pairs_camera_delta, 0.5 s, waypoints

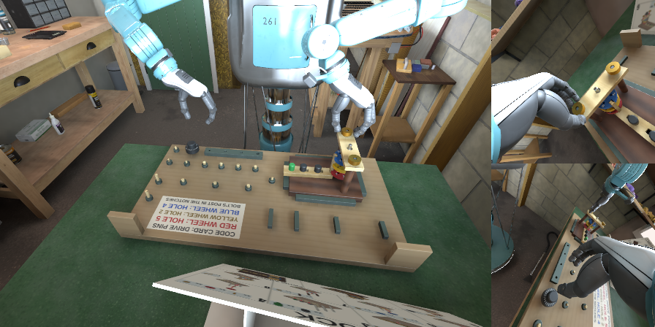R -136 -136 708, 3 75 66, 95 18 -25, 52, tips 15 13 124, 24 80 125, 7 80 125. L 259 -88 625, 3 75 67, -94 -21 27, 30, tips 15 -24 124, 24 -69 125, 6 -69 125. Base. Camera 1306, -3 -75 -66

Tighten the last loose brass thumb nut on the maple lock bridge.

R: position x=+0 y=+0 z=+0 grip=+1 thumb thumb_x=+0 thumb_y=-1 thumb_z=+0 index index_x=+0 index_y=+0 index_z=+0 middle middle_x=+0 middle_y=+0 middle_z=+0 | L: position x=+0 y=+0 z=+0 rotation rx=+0.0 ry=+1.0 rz=+0.9 grip=-10 thumb thumb_x=+0 thumb_y=-8 thumb_z=-1 index index_x=+0 index_y=+6 index_z=+0 middle middle_x=+0 middle_y=+5 middle_z=+0 | base forward=+0 left=+0 turn_left=+0.0
